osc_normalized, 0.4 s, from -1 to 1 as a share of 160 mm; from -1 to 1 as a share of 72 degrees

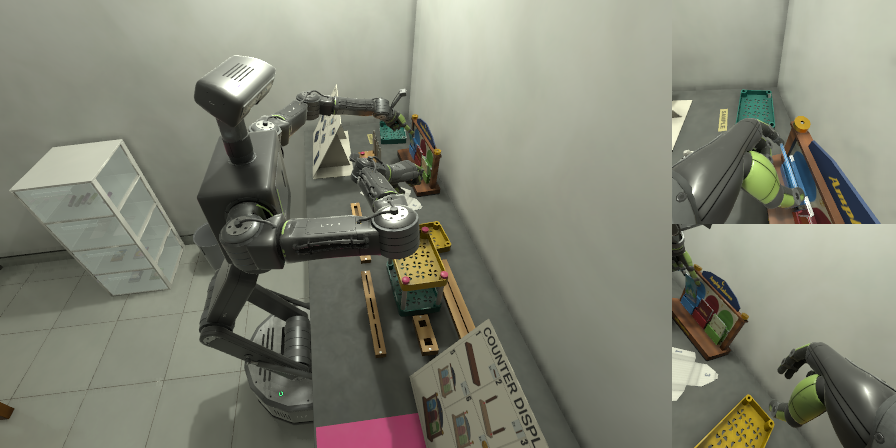R 482 117 248, 37 17 -91, 83 39 41, 39, tips 15 20 124, 23 74 125, 7 74 125, -10 40 66, -21 39 59. L 604 622 165, 67 -11 -73, 1 -99 17, 47, tips 15 -4 124, 15 -87 125, 6 -45 64, -10 -43 57, -22 -41 52. Base. Camera 243 -728 925, -1 72 -69, 99 -7 -8

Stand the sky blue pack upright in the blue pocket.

[0.000, 0.000, 0.000, 0.000, 0.000, 0.000, 0.18, 0.000, 0.000, 0.000, 0.000, 0.000, 0.000, 0.000, 0.000, 0.000, 0.000, 0.000, 0.000, 0.000, 0.000, 0.000, 0.004, -0.033, -0.029, 0.058, -0.010, 0.012, 0.32, 0.000, 0.000, 0.000, 0.000, 0.000, 0.000, 0.000, 0.000, 0.000, 0.000, 0.000, 0.000, 0.000, 0.000, 0.000, 0.000, 0.000, 0.000]
